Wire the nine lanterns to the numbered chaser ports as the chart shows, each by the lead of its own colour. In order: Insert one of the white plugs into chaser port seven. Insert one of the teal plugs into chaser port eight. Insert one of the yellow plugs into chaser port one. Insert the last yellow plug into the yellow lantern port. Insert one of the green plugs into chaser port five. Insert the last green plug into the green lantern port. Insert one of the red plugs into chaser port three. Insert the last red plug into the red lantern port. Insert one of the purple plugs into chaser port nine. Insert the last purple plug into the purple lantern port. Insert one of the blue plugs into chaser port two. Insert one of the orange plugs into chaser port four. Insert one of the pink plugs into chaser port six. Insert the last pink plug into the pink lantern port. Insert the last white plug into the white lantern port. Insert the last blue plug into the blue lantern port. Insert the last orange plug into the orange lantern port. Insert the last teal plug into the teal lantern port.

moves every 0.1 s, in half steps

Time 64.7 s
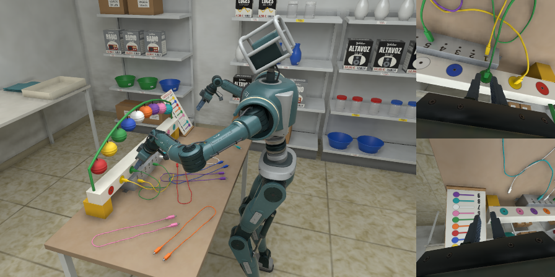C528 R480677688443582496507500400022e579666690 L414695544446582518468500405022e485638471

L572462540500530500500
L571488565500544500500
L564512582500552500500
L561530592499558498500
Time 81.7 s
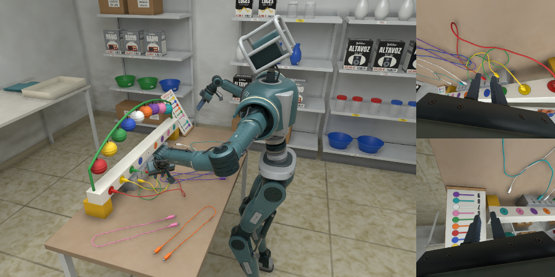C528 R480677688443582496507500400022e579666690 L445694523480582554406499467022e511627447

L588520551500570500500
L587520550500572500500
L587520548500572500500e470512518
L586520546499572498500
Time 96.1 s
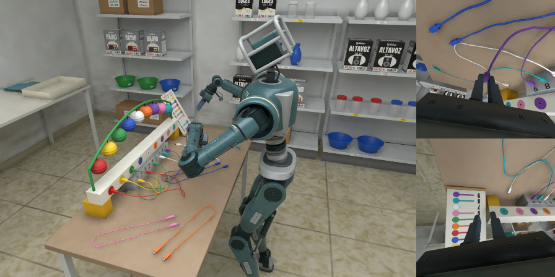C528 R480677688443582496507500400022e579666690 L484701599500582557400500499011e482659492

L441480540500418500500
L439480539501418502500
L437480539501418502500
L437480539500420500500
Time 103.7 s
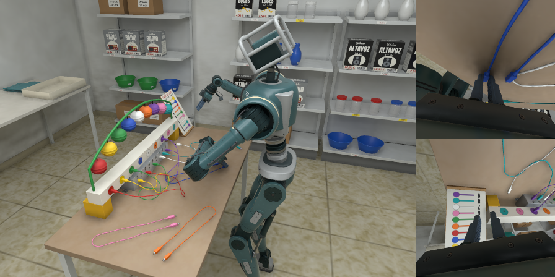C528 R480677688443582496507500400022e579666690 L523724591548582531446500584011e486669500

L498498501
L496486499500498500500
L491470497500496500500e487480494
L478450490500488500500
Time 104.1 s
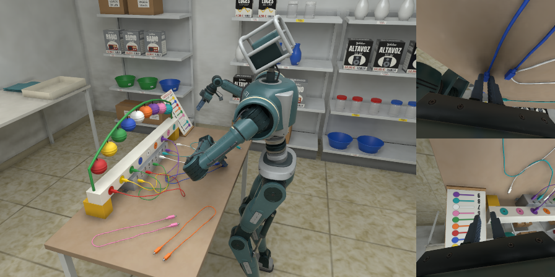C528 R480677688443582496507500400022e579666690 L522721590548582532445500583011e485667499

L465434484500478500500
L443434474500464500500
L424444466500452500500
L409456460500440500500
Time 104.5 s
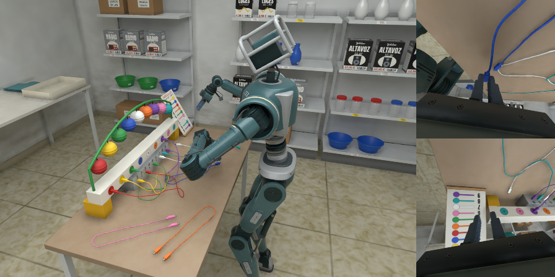C528 R480677688443582496507500400022e579666690 L510709585538582542426500567011e484659487

L406466457502436499500
L404472455502432499500
L404472455500430500500
L406474457500430500500
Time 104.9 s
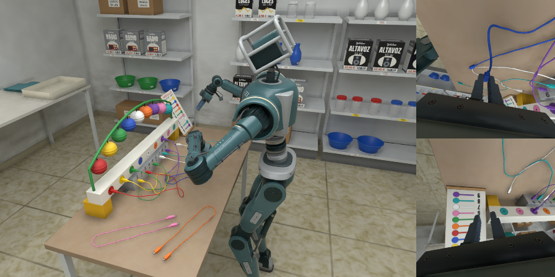C528 R480677688443582496507500400022e579666690 L490702576514582556403500524011e490652471

L406474457500428500500
L408474456500428500500
L407472454500428500500
L407472452500428500500
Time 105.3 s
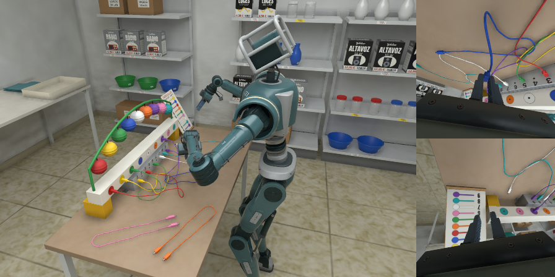C528 R480677688443582496507500400022e579666690 L471696567484582555404500473011e495647464

L407474454502428499500
L404478451501428502500
L404484451500430500500
L409508454500434500500e488508514
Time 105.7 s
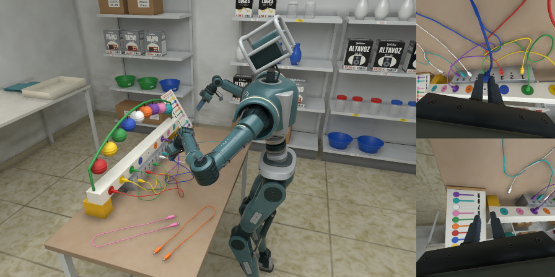C528 R480677688443582496507500400022e579666690 L451692557459582540430500429011e495646463

L418536459500436500500
L431566470500444500500
L444584484500454500500
L448578500500472500500
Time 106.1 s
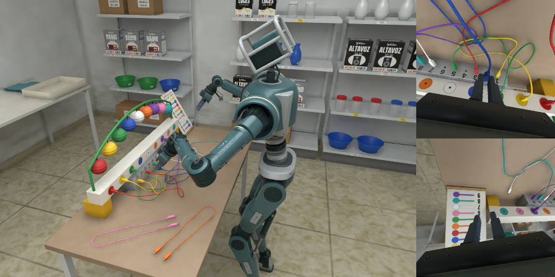C528 R480677688443582496507500400022e579666690 L435703550447582521464500407011e493653470

L446564509500486500500
L452546513
L463532514
L474518511
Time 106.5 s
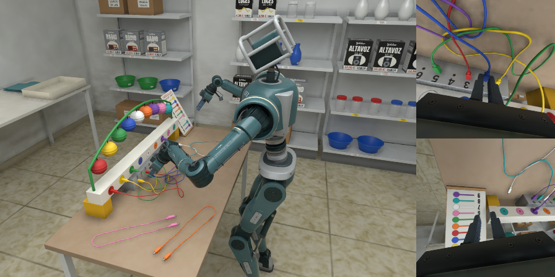C528 R480677688443582496507500400022e579666690 L425714552446582517470500405011e490659478

L485510507
hold
L501502502
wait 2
L500500500
L498502501
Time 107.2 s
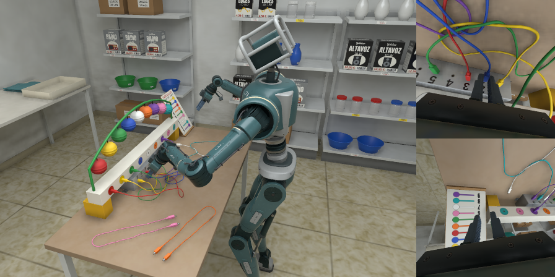C528 R480677688443582496507500400022e579666690 L423715553446582517470500405011e490660479

L492504502
L485506505
L481504506
L483502506
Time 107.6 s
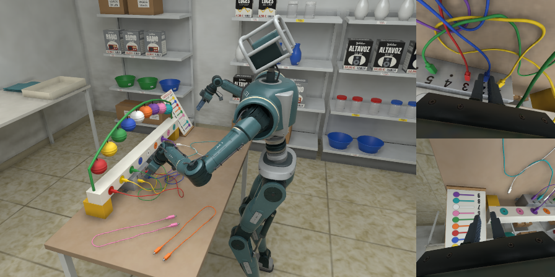C528 R480677688443582496507500400022e579666690 L421716554446582517469500405011e489660481

L483500506
L483500506
L481500506
L479500507
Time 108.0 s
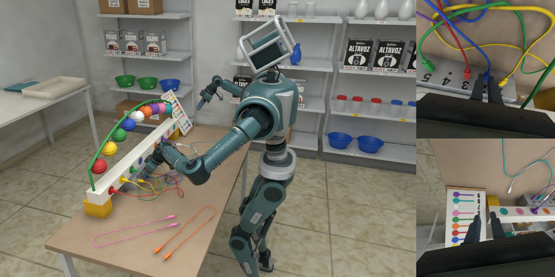C528 R480677688443582496507500400022e579666690 L418716555446583517470500405011e487660483

L479500507
hold
L496500501e499494496
L504500499501500504500
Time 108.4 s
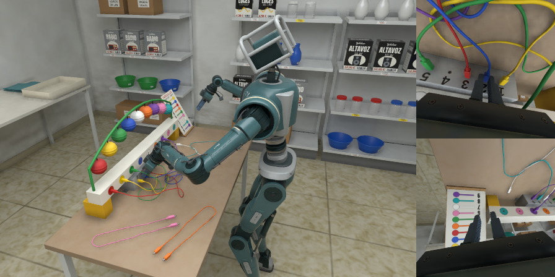C528 R480677688443582496507500400022e579666690 L417716555446583517470500405011e487660484

L506500498
hold
hold
L504498499500500500514
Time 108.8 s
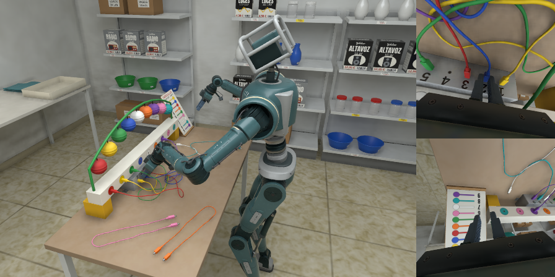C528 R480677688443582496507500400022e579666690 L417716555445582517470500405011e487660483

L504498499499500498511
hold
L502500499500500500500
L502500499
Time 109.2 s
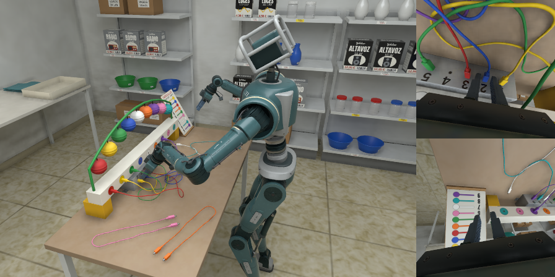C528 R480677688443582496507500400022e579666690 L418716555445582517470500405022e487660483

L510490497
L519474494
L534454487500498500500
L543436482500496500500
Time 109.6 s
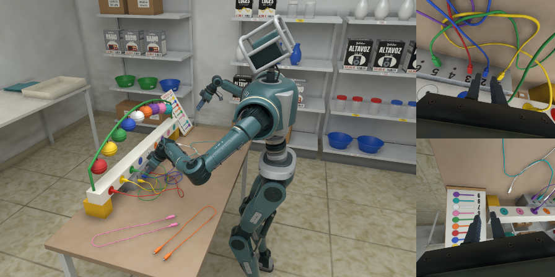C528 R480677688443582496507500400022e579666690 L423709553445582517470500404022e488658479

L545422471500490500500
L540416460500482500500
L532428437500474500500
L524444412500468500500
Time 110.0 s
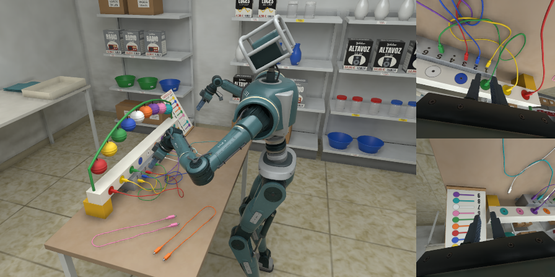C528 R480677688443582496507500400022e579666690 L431693542443581509484500401022e491652470

L522470392499464498500e537456438
L523488383499462498500e545456437
L525500381500460500500e550454440
L523508383500458500500
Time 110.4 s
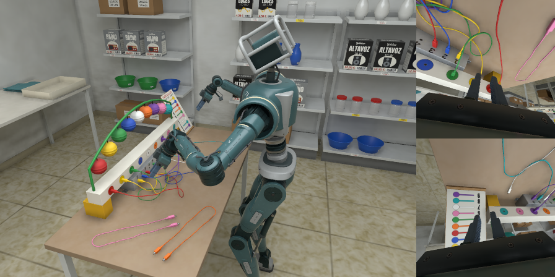C528 R480677688443582496507500400022e579666690 L436691518443582493513500401022e500642457

L523518383500458500500
L523524383500458500500
L523528383500458500500
L522532386500458500500
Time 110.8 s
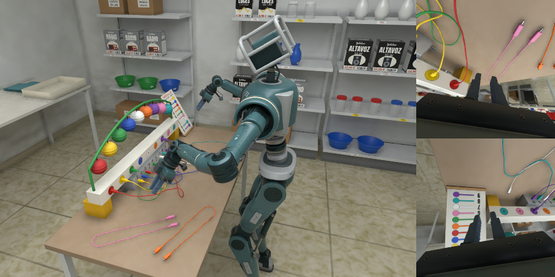C528 R480677688443582496507500400022e579666690 L440695497447582478538500408022e511633449

L524534385499458498500
L524536385499460498500
L524536387500464500500
L524536387500464500500
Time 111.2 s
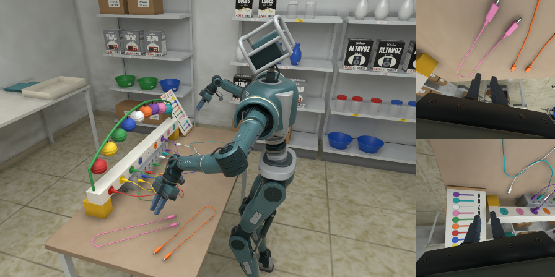C528 R480677688443582496507500400022e579666690 L445703472456582464563500423022e517625445

L524534391500468500500
L522530400500474500500
L519524414500482500500
L514518432500488500500
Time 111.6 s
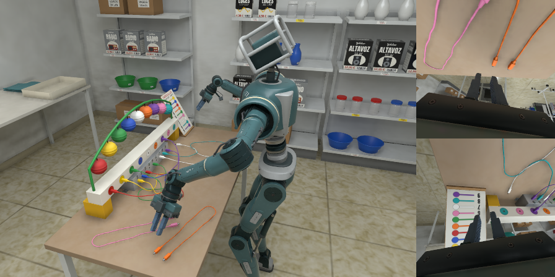C528 R480677688443582496507500400022e579666690 L450709449464582455578500437022e521619443

L509512457
L506506479500498500500
L504502492
L501500497
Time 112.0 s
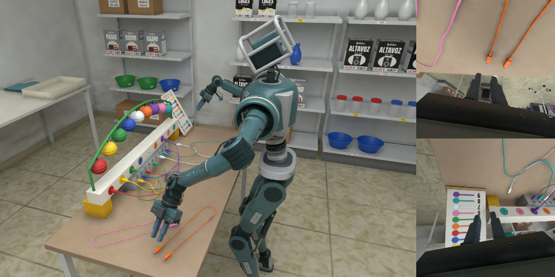C528 R480677688443582496507500400022e579666690 L451710445465582455579500439022e521617443

hold
hold
L501520502500498500500
L501542502
L501560502500498500500
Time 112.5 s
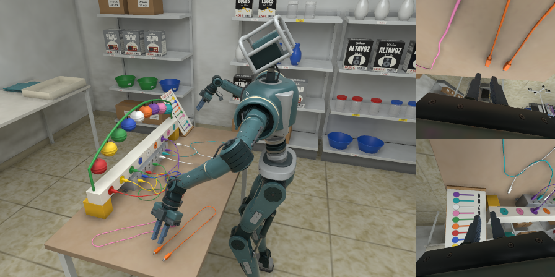C528 R480677688443582496507500400022e579666690 L451715445465582455580500439022e520620444

L501558502500498500500
L501544502
L502526499500498500478
hold
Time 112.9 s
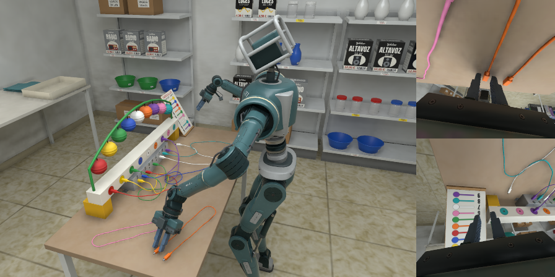C528 R480677688443582496507500400022e579666690 L451724445466582454580500441020e518627445

L500502500
hold
L499498503
L499488504
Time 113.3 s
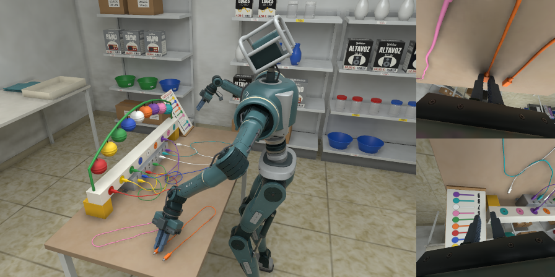C528 R480677688443582496507500400022e579666690 L451724445466582454581500441011e518627445

L499472509500502500500
L498450520498506501500
L496436539500510500500
L494436565500516500500
